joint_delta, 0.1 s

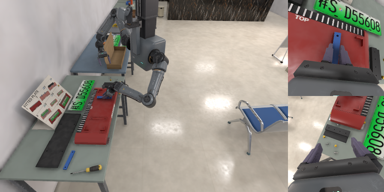R joints 23 126 -61 130 -24 42 -146, 241 -401 207, 10 64 -77, 99 -15 0, 94. L joints 48 31 -76 113 -37 -44 -85, 452 -54 89, 45 -54 -71, -61 -77 19, 23. Torso joints 466. Base. Camera 855 1093 1100, -46 -60 -66, -80 60 1

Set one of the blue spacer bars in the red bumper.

L498502497497508502493477 B500500500
